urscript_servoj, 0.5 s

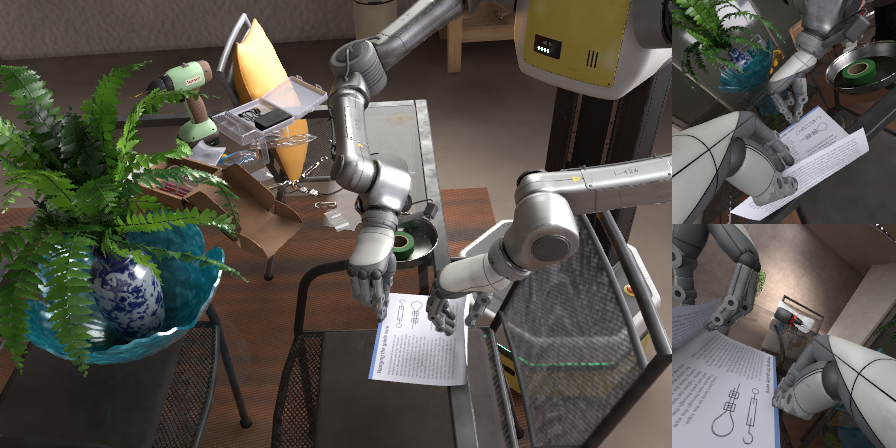R joints 66 25 -66 65 -140 31 -131, 773 77 738, 25 29 -92, 87 35 34, 0, tips 18 45 134, 19 55 136, 7 48 68, -11 46 60. L joints 68 57 -73 91 90 -44 -8, 725 214 786, 0 0 -100, -60 80 0, 15, tips 16 -35 134, 25 -66 136, 6 -66 135, -12 -67 131. Torso joints 592. Camera 1313 649 1554, -50 -61 -61, -73 67 -8
servoj([1.1526, 0.4429, -1.1440, 1.1292, -2.4494, 0.5402, -2.2894]) # right
rq_move(255) # right
set_thumb([0.018, 0.045, 0.134]) # right
set_index([0.019, 0.055, 0.136]) # right
set_middle([0.007, 0.048, 0.068]) # right
set_ring([-0.011, 0.046, 0.060]) # right
servoj([1.1894, 0.9895, -1.2716, 1.5829, 1.5693, -0.7610, -0.1481]) # left
rq_move(219) # left
set_thumb([0.016, -0.035, 0.134]) # left
set_index([0.025, -0.066, 0.136]) # left
set_middle([0.006, -0.066, 0.135]) # left
set_ring([-0.012, -0.067, 0.131]) # left
set_torso([0.592])

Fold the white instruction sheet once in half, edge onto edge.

servoj([1.1360, 0.4580, -1.1370, 1.1715, -2.4806, 0.5576, -2.2642]) # right
set_thumb([0.020, 0.059, 0.130]) # right
set_index([0.021, 0.038, 0.128]) # right
servoj([1.1945, 0.9936, -1.2678, 1.5869, 1.5732, -0.7678, -0.1463]) # left
rq_move(255) # left
set_thumb([0.018, -0.044, 0.134]) # left
set_index([0.025, -0.053, 0.135]) # left
set_middle([0.006, -0.056, 0.136]) # left
set_ring([-0.012, -0.057, 0.131]) # left
